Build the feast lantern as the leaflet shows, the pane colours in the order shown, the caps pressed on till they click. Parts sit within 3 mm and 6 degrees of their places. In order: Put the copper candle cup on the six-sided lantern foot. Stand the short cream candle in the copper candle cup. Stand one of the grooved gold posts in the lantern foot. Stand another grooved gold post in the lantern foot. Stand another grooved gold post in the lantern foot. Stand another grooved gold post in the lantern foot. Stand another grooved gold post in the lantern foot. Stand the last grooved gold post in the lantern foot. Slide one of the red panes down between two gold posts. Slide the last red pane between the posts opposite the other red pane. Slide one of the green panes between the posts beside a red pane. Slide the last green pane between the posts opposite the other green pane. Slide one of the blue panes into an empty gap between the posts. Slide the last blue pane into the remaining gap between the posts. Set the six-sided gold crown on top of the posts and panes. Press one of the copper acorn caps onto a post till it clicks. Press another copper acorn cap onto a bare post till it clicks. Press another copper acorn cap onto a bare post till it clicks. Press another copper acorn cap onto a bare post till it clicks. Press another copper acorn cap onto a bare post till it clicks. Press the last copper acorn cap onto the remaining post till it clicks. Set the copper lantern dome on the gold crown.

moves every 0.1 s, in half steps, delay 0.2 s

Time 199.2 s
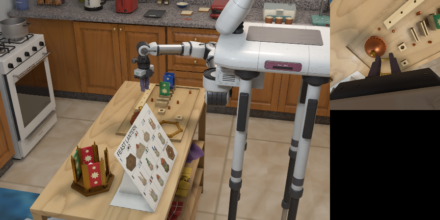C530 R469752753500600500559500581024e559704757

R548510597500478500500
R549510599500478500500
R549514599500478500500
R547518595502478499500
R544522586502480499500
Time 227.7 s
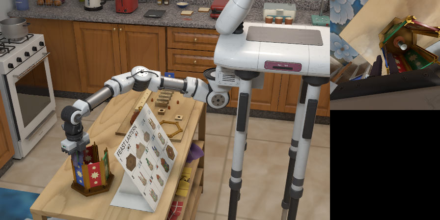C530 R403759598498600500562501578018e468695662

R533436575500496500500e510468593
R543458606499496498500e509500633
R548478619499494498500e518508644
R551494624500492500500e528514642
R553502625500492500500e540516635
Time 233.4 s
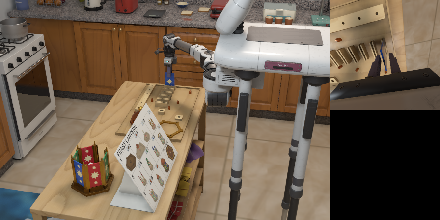C530 R503770835500600501524499597021e553715759

hold
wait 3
R500484500
R500466500
R500448500
R499440498
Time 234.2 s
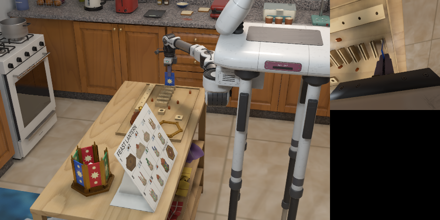C530 R503769835500600501524499597003e553714759

R495446487500502500500
R490460470
R481468443499504498500
R470472415498504501500
R461474393498506501500
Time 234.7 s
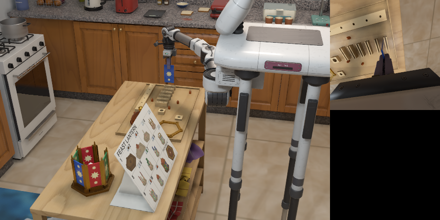C530 R502756832500600502525499597003e555707758

R458476381498508501500e547492494
R453478374498508501500e533494495
R453482374498506501500e521484494
R455482374497506499500e509482494
R456482376498508501500
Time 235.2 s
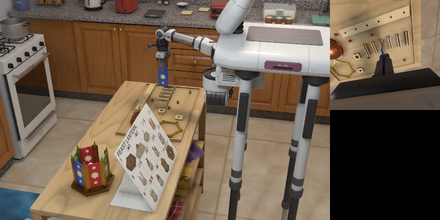C530 R491749804500600502530499595003e568704756

R454480376498508501500
R454480376498508501500
R453480374498508501500
R453482374498508501500
R451482375498506501500
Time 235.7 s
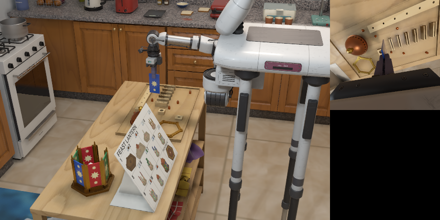C530 R479744771500600501537499593003e568698755

R451482375498506501500
R454482376498508501500
R454482376498508501500
R454480376498506501500
R455482378499506498500
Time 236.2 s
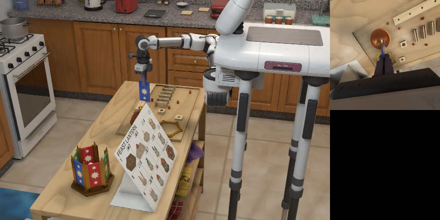C530 R466740737499600501543499590003e555691754

R453482379500508500500e405498485
R453482379498508501500e400510483
R455482378498506501500e400492467
R455480378500506500500e402480456
R455480378501508502500e393500451
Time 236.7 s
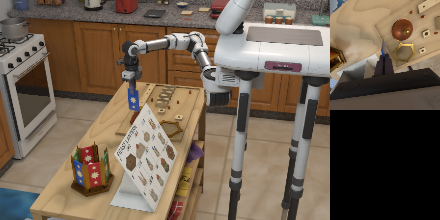C530 R453735704499600500549500587003e531687750

R453482379498508501500e397504445
R453484379498506501500e406490433
R455482378501506502500e414478421
R454480376501508502500e410498416
R453482379498508501500e410512412
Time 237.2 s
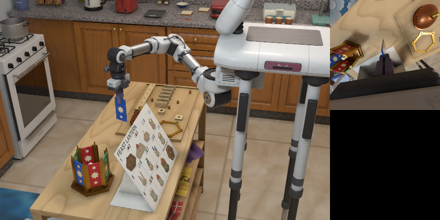C530 R441730671499600500555500584003e504684735

R453488379498506501500e422506404
R455492380499506503500e434496397
R460496391501506502500
R466504410501506502500
R476516441499504503500
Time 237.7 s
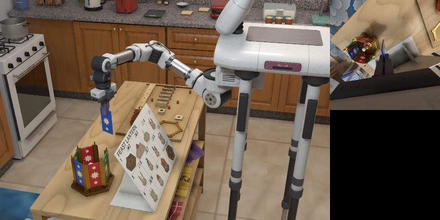C530 R428726638499600500560501580003e482684709

R485520469
R494512490
R499504498
hold
hold
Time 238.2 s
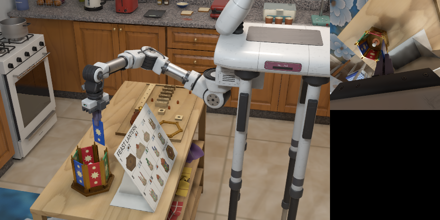C530 R423728623498600500562501578003e476685696

hold
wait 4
R500508500501502497500
R502518499
R502522499
R500520500
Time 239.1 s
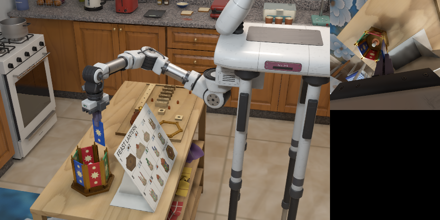C530 R423730623499600500563500578003e475685696

R500516500
R500514500
R500512500
R500510500
hold
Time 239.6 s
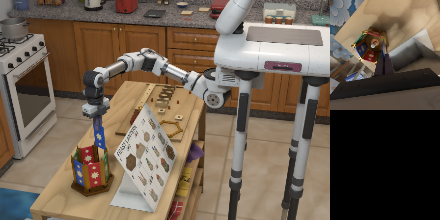C530 R423735623499600500563500578003e475687697

hold
R500500500
hold
R500502500
R500514500
R500530500
R500550500
R500564500
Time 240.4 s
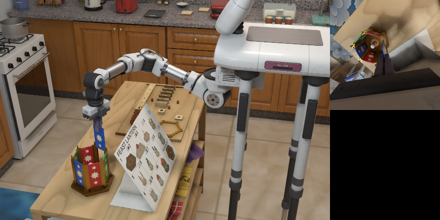C530 R423737623499600501563500578003e474688697

R501572502
R501572502
R500568500
R499560498
R500544500
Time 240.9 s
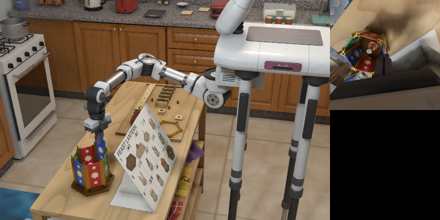C530 R423754623499600501563500578003e473695699

R500528500
R500512500
R500504500
hold
hold
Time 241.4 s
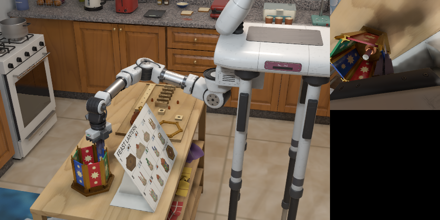C530 R423764623499600501563500578003e472700699

R500500500500500500515
hold
hold
hold
hold
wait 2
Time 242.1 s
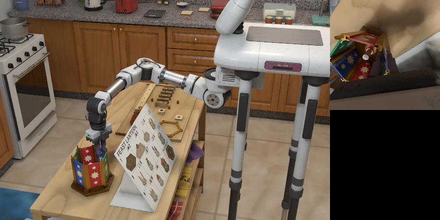C530 R423764623499600501563500578018e472700699

hold
R500484500
R500468500
R500450500
R502444504
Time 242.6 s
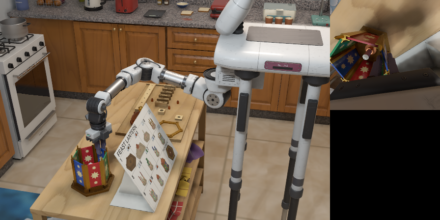C530 R423763623499600501563500578018e472700699

R503456514500504500500
R508476531500506500514
R516496556500508500500e524498553
R524508579500512500500e533504571
R527518593499516498500
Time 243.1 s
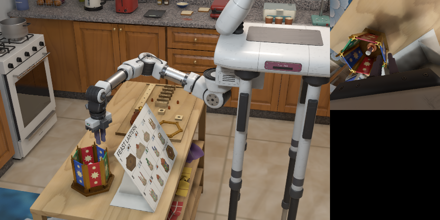C530 R424752626499600501565500576018e474694702

R529522598499516498500
R530524600500516500500
R529524598500516500500
R531526597499516498500
R531526597499518498500
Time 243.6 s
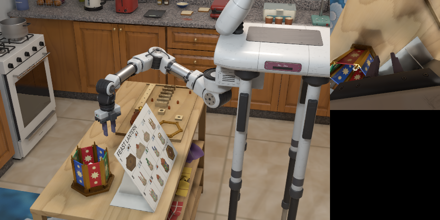C530 R431756651499600500574501567032e486695723

R535526596502518499500
R541528596502516499500e572512559
R548528591500516500500e577516557
R553528587500518500500
R559528582500518500500
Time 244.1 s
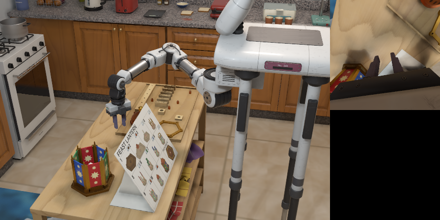C530 R440764677499600500584500554032e505697741

R566528577500518500500
R576528569499518498500
R581528562499516498500
R585528556500516500500
R585532550500516500500
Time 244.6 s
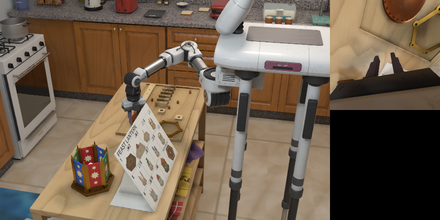C530 R457771699499600500592501539032e529700753

R578536544501514497500
R565540536501512497500
R542538524500508500500
R522530512e524520501
R509518505e507516501
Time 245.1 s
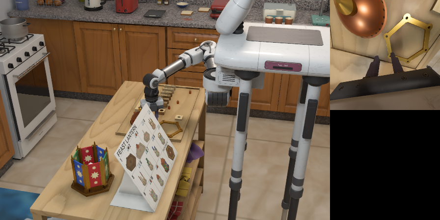C530 R479781712500600500596500527032e555702757

hold
hold
hold
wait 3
R498512501
R496526502
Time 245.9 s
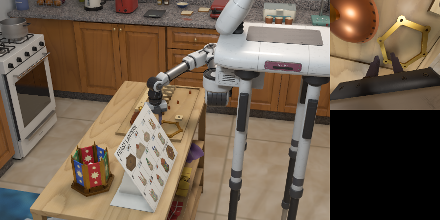C530 R482785713499600500597501525032e558705758

R496536500502502499500
R494540500
R496534500
R498522501
R500510500
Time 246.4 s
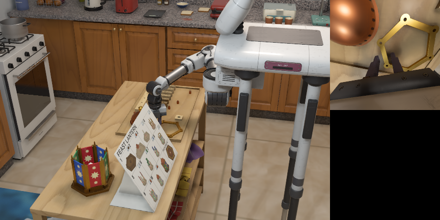C530 R481792714500600501597500525032e555708758

hold
hold
R500502500500500500468
hold
hold
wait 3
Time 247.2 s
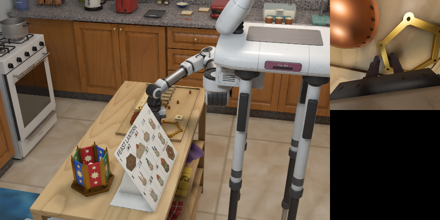C530 R480795714500600501597500525031e554710758

hold
hold
R500486500
R498468501
R496438500
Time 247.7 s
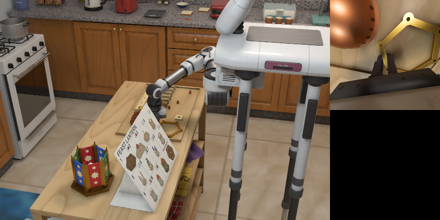C530 R481795714500600501597500525013e555710758

R488414498
R471404499499502498500
R454406497499504498500
R433418495499504498500
R417432493502506499500
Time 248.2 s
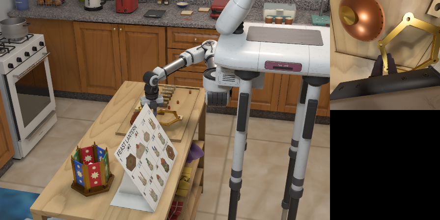C530 R476775713500600501597500523013e555700757

R403452490500508500500
R396466488501508502500e404496481
R393476481500508500500
R395480471501508502500
R402480456501510502500
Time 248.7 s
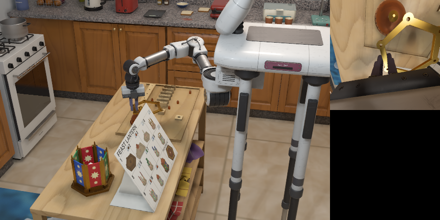C530 R452760711500600501599500517013e534694753

R409480442501510502500
R421480429500510500500
R432480418500510500500
R441480409501510502500
R450482404501508502500
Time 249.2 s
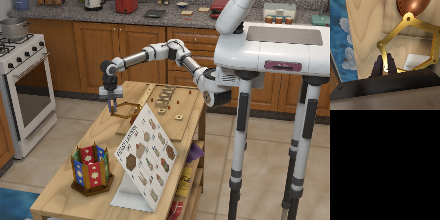C530 R427754696500600500600500508013e508693742

R458484398500508500500
R464482396500508500500
R466482395500508500500e441500429
R467482397500508500500
R467484397500508500500
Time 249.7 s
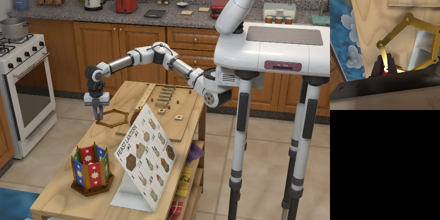C530 R415750669499600501600501500013e489690724

R466482395501508502500
R466484395501508502500
R466484395500508500500
R466490395500508500500
R466496395498508501500
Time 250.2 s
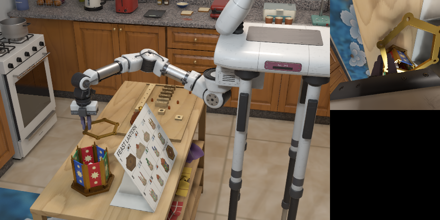C530 R406745640499600501600501492013e476690702

R469508403498508501500
R472520416501506502500
R482530445501504502500
R491530471
R495518493
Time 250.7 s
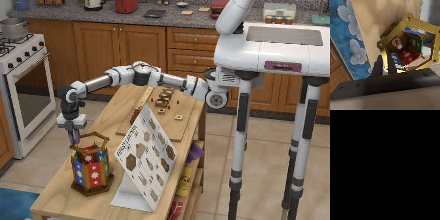C530 R398747615499600501599501485013e468694674

R500506500
hold
hold
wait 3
R502504499499502498500
R503510501
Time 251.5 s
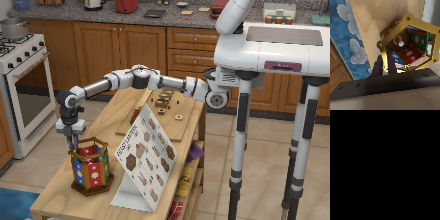C530 R397750613498600500599502485013e467697671

R503514501499500498500
R500514500
R500518500
R500522500
R501522502
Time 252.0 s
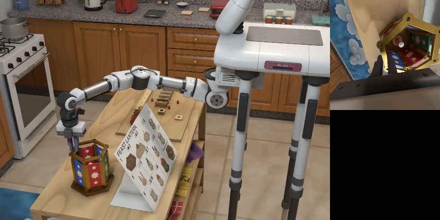C530 R397754613499600500599501484013e466698672

R500518500
R500510500
hold
hold
hold
R500502500500500500515
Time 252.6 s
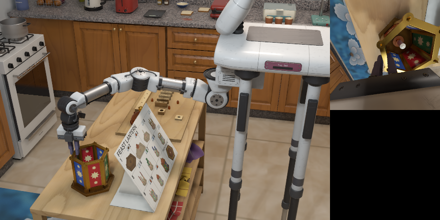C530 R397758613499600500599501484013e466700672

hold
hold
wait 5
R500484500
R502466504
R506444515
